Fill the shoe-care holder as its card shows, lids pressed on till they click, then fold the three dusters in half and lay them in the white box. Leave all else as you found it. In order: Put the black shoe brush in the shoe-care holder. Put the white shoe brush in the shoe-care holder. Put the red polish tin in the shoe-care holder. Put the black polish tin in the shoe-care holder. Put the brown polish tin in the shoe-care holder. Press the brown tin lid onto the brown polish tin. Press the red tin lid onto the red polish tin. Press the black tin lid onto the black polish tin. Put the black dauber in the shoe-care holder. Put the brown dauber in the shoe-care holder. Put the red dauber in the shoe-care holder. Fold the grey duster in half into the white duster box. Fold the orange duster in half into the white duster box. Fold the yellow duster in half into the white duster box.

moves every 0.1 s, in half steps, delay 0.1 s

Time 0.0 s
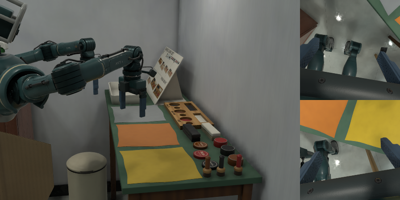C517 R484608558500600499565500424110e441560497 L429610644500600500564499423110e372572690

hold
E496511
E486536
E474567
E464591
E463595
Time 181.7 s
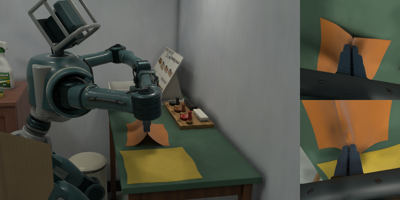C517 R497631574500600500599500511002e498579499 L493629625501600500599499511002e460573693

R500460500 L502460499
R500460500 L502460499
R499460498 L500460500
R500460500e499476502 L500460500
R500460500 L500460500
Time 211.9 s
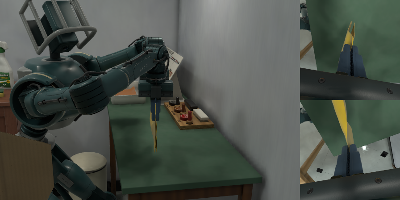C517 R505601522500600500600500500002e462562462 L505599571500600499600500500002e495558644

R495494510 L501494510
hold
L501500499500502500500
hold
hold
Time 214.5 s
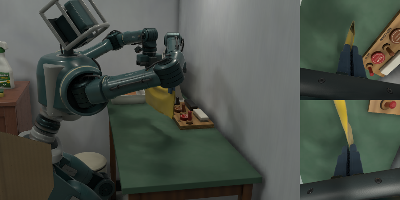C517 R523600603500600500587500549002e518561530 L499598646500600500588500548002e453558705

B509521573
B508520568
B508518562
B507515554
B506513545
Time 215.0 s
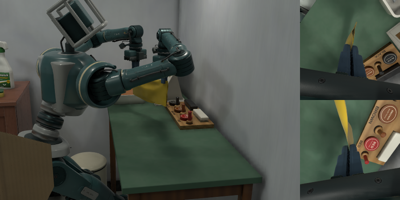C517 R516600644500600500571500570002e531561572 L481598679501600500572500569002e422558723

B504510535
B503507525
B502504514
hold
hold
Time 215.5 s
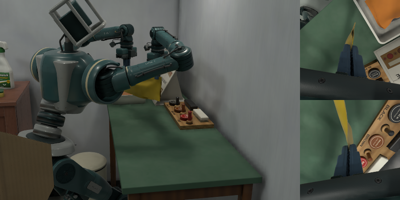C517 R510600661500600500562500578002e532561592 L471598692501600500563500577002e407558729

hold
hold
hold
hold
hold
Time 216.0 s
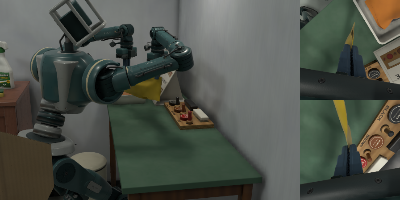C517 R510600661500600500562500578002e533561591 L471598692500600500563500577002e407558729

hold
hold
hold
hold
hold
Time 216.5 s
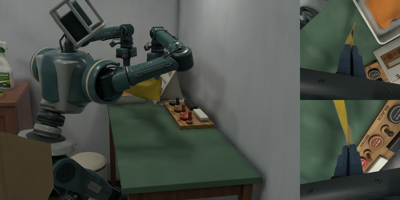C517 R510600661500600500562500578002e533561591 L471598692500600500563500577002e407558729

hold
R491500506500504500500 L496500511500504500500
R479498514500508500500 L489498526500508500500
R465496526500512500500 L482498541500512500500
R455496532500516500500 L478498553500516500500
R453498534500518500500 L477498559500520500500
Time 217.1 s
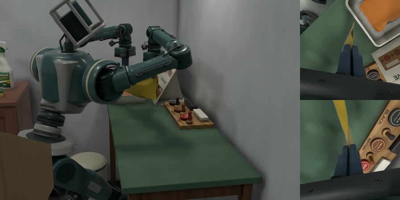C517 R504599665500600500568500574002e532560595 L469597698501600500569500573002e404559731

R453498536502518500500 L477498559500520500500
R454498538502518500500 L479498559500516500500e460494509
R455498543500516500500e477482549 L479498559500514500500e460486505
R457500545500516500500e474484550 L481496559502516500500
R459498545500516500500e473486548 L481500559502516500500
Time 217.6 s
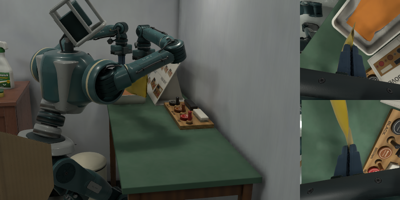C517 R492599675500600500578500562002e527556608 L463597714501600500579500561002e393560734

R459498545502516500500e471488547 L482500562500514500500
R459498545502514500500 L482500562500514500500
R459500545500514500500 L483498560500516500500
R459500545500516500500 L483500560500516500500
R459500547502516500500 L483500558500516500500
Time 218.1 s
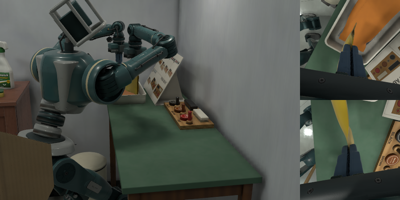C517 R481599687500600499586500551002e518554621 L458597730501600500587500549002e386563736

R459500547502514500500 L483500558502514500500
R459502547500514500500 L483500556502514500500
R459502547500516500500e453492542 L483502556500514500500
R459502547502516500500 L483502556500516500500
R459500545502514500500 L484502554502516500500
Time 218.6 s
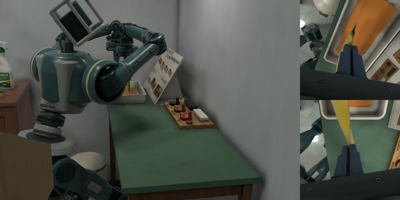C517 R470599700500600499593500538002e507553633 L453597745501600500593500537002e382565737

R459502547502514500500 L486502554502514500500
R457502547500516500500 L486502554500514500500
R457502547500516500500 L484502554500516500500
R459504545502514500500 L484504552502516500500
R466512540502512500500 L487512546502512500500
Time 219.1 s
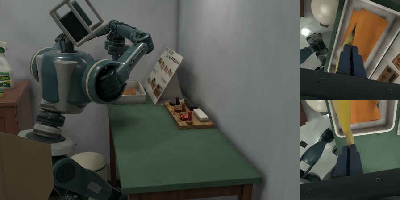C517 R458599712500600499597500525002e493554644 L449598760501600500597500523002e381566738

R474522532502512500500e461508523 L491522539500510500500
R484536519 L494538523
R492546511 L496548511
R497546504500500500500 L499544504502502500500
R500534502 L500532500
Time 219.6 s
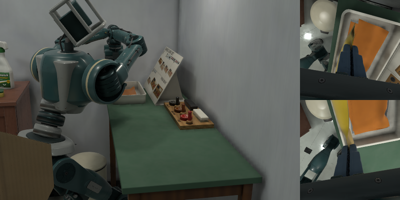C517 R453608718500600500598500519002e485558650 L447606767500600500598500518002e380570738

R500516500 L500516498
hold
hold
hold
hold
hold
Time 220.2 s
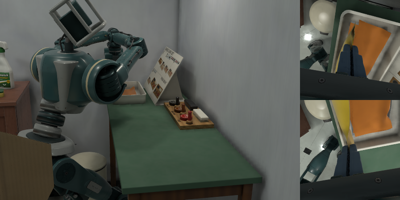C517 R453611718500600500598500519002e486560650 L447609767500600500599500517002e379572739

hold
R502506500 L502506500
R504514501 L502512500498500500500
R508522501 L504520501498498500500
R512524502 L508524501
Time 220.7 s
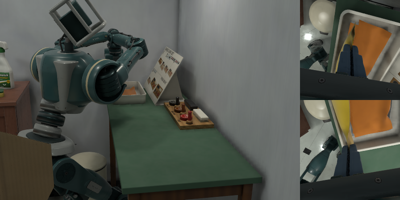C517 R454614718500600500598500519002e487561650 L448611767501600500598500518002e379573739

R516524503 L512526502
R518522503 L516524503
R520522504 L520520504
R522520504 L522520504
R524520502 L522520504e521500498
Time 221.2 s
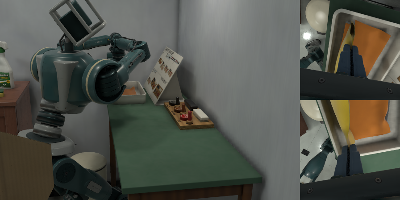C517 R459620719499600500598501519002e490565650 L452618768501600499598500518002e383575739

R524520502e509502498 L522520504
R524520504e506504499 L524518504
R524518504 L524522504
R524520504 L524522504
R522520504 L522520504
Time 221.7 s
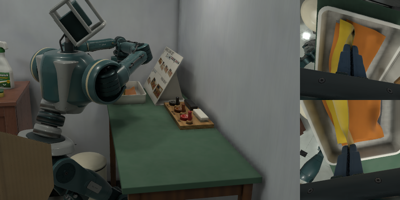C517 R464625720499600500598500519002e492566650 L458623769501600499598500518002e388575738

R522520504 L522520504
R522520504 L522520504
R524522504 L522520502
R522522504 L522520502
R522520504 L522522504
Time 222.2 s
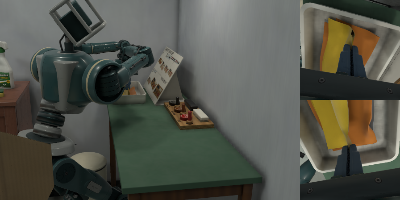C517 R470630721499600500598500519002e494570650 L463628770501600499598500518002e395578738

R522522502 L522522504
R522522502 L522522504502500500500
R522522504 L522522504
R520522504 L520522504
R520522504 L520522504
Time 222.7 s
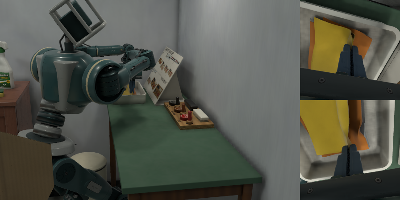C517 R476636722499600500598501519002e496574649 L469634771500600500598500518002e402580736

R522520504 L522520504
R522520504 L520520504
R516518503 L516516503
R512512502 L512512502
R506506501500502498500
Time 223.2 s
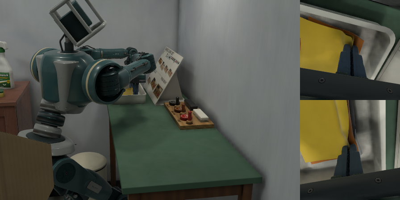C517 R480641723499600500598501519002e496577649 L474639771500600500598500518002e409583733

L502502500
hold
hold
R500500500500500500516 L500500500500500500516
hold
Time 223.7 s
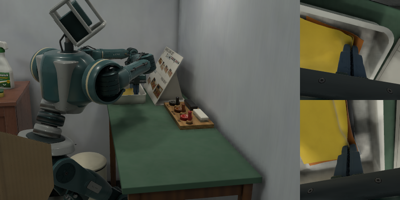C517 R481642723500600500598500518002e496578649 L474640772500600500598500518002e410584733

hold
hold
hold
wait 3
R508496501 L510496502
R516490503 L516492503
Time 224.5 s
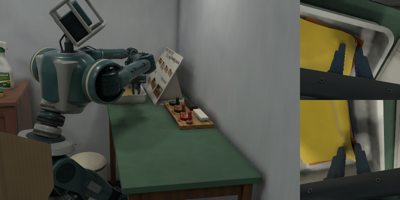C517 R481642723500600500598500518018e496578649 L475639772500600500598500518018e411583732

R516480503 L516480501
R510470502 L510470502
R504462501e496474499 L506460503
R500460498 L502460500
R496460497 L496460499
